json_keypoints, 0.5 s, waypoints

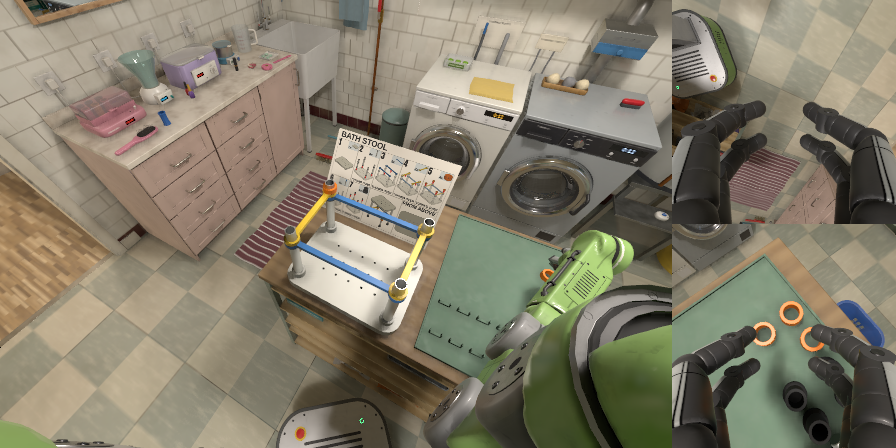R 351 -726 124, 16 -52 -84, -96 -27 -1, 51, tips 18 -33 147, 18 33 147, -18 33 147, -18 -33 147. L 163 584 162, 0 0 -100, 26 97 0, 34, tips 18 25 146, 18 -25 146, -18 -25 147, -18 25 147. Base. Head -9 52. Camera 105 -13 814, 61 -10 -79, -17 -99 0
{"right": {"points": [332.1, -663.0, 224.0, 384.9, -716.2, 123.8, 316.9, -735.6, 123.3], "thumb": [18.4, -33.3, 146.6], "index": [18.4, 33.3, 146.7], "middle": [-18.4, 32.8, 146.9], "ring": [-18.4, -33.4, 146.6]}, "left": {"points": [163.1, 583.9, 282.1, 169.7, 610.4, 162.2, 155.7, 558.0, 162.1], "thumb": [18.2, 25.1, 146.5], "index": [18.4, -25.2, 146.4], "middle": [-18.4, -25.0, 146.5], "ring": [-18.4, 25.0, 146.5]}, "base": [0.0, 0.0, 0.000], "head": [-0.166, 0.908]}

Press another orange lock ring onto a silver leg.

{"right": {"points": [307.2, -708.4, 201.9, 350.0, -772.7, 103.5, 280.1, -781.6, 104.1], "thumb": [18.3, -32.7, 146.6], "index": [18.4, 32.8, 146.7], "middle": [-18.4, 32.6, 146.8], "ring": [-18.4, -33.5, 146.2]}, "left": {"points": [163.3, 583.4, 282.4, 169.8, 610.1, 162.4, 155.8, 557.3, 162.4], "thumb": [18.2, 25.3, 146.5], "index": [18.4, -25.5, 146.5], "middle": [-18.4, -24.7, 146.6], "ring": [-18.4, 24.6, 146.6]}, "base": [0.1, 0.1, 0.000]}
